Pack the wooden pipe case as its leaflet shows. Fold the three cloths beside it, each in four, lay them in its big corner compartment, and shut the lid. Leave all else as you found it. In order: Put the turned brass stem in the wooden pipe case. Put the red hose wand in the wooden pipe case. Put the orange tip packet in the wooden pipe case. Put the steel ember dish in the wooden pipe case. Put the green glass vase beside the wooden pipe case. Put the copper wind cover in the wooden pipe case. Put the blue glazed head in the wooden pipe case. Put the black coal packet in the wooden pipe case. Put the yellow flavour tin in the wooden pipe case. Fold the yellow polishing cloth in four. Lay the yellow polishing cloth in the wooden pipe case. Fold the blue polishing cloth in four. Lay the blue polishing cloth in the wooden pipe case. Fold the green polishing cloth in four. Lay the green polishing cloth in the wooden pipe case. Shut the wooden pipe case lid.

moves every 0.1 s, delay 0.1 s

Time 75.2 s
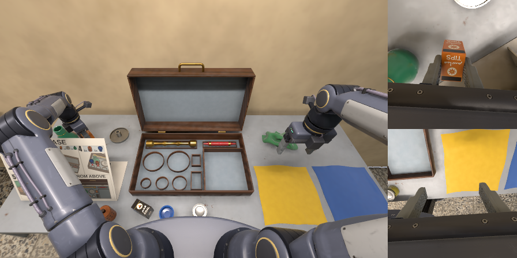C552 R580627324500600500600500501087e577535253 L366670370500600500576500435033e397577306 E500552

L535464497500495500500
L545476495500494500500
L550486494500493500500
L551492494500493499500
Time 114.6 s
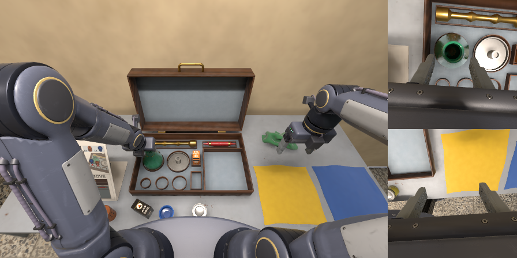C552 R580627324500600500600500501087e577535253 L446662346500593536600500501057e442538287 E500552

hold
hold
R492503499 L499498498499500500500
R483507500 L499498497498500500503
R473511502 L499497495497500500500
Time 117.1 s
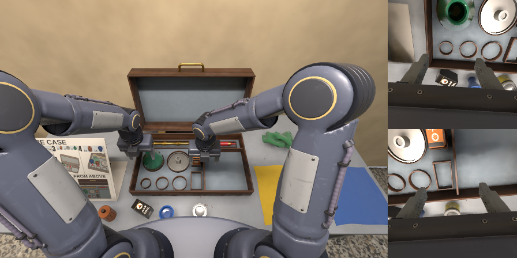C552 R506661330500600500600500500087e546544297 L446655332500600500600500500076e433537281 E500552

hold
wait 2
B495504500
B485512499
L499499497 B474521499
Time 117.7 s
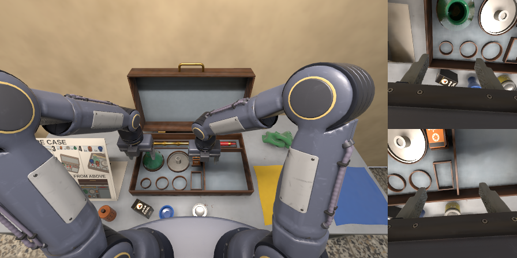C552 R506661330500600500600500500087e546544297 L446655331500600500600500500076e433537280 E500552

B464529498
B457535498
B452539498
B449541498
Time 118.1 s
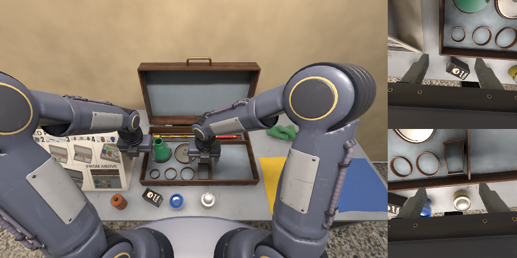C552 R506661330500600500600500500087e544544294 L446655331500600500600500500076e431537278 E500552

B450540498
B453537498
B458533498
B466528499
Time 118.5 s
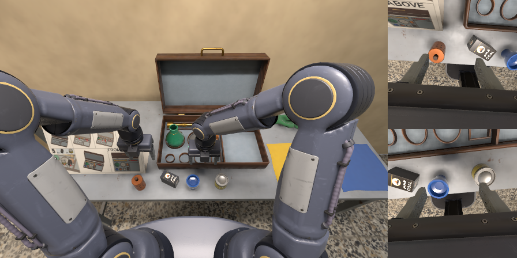C552 R506661330500600500600500500087e545544295 L446655332500600500600500500076e432537279 E500552

B476520499
B486511500
hold
hold
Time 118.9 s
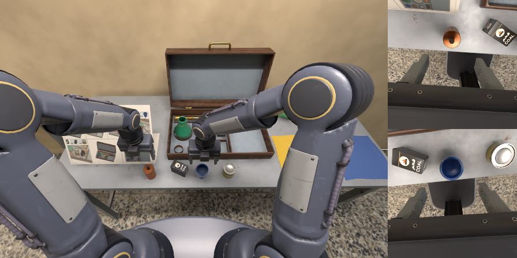C552 R507661331500600500600500500087e548544298 L446655332500600501600500500076e434537282 E500552

hold
hold
R499499497
hold
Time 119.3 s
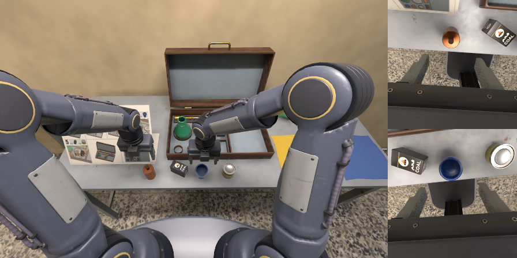C552 R506661330500600500600500500087e546544297 L446655331500600500600500500076e433537281 E500552

hold
hold
R500505500 L500506499
R500512501500500500496 L500514500500500500496
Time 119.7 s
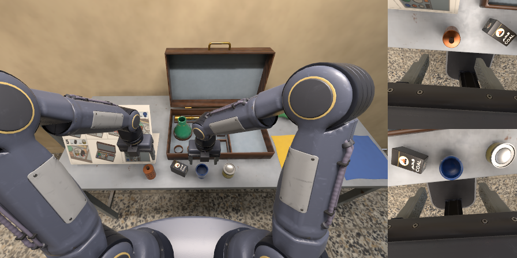C552 R506662330500600500600500500087e546544298 L446656332500600500600500500076e433537282 E500552

R500520503500499500500 L500524501
R500525504500499500492 L499531502500499500492
R500530504 L499537501
R500532503 L499540501500499500493
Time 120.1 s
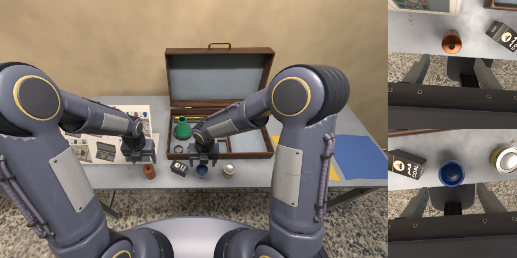C552 R506670332500600499600500501079e543547302 L445666332500600500600500501068e435540289 E500552

R500530502 L500538501
R500527501 L500533501
R501523500 L500528500
R501519500 L500522500
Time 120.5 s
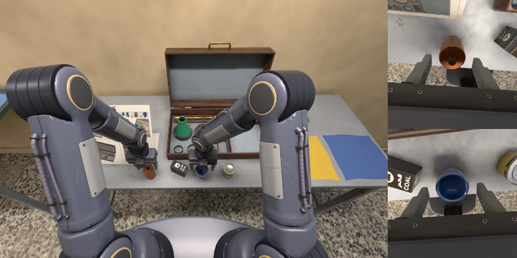C552 R506683333500600499600500501079e537555309 L445681333500600500600500502067e439549302 E500552

R500514499 L501516499
R500509499 L501511499
R500504499501499500500 L501506499
L500502499
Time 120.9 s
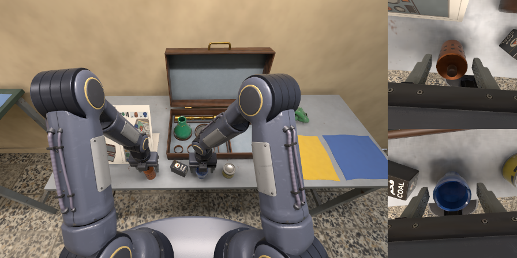C552 R506688333500600500600500501079e534559312 L445688333500600500600500502067e440554308 E500552

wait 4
L501499499
hold
L501499499
hold
hold
R501499500500500500496 L500499499500500500496
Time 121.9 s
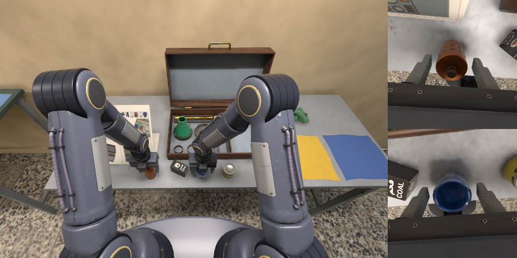C552 R506688333500600500600500502079e533559312 L446688333500600500600500502067e440555309 E500552

hold
hold
R500500499
R500500499500500500496 L501499500500500500496
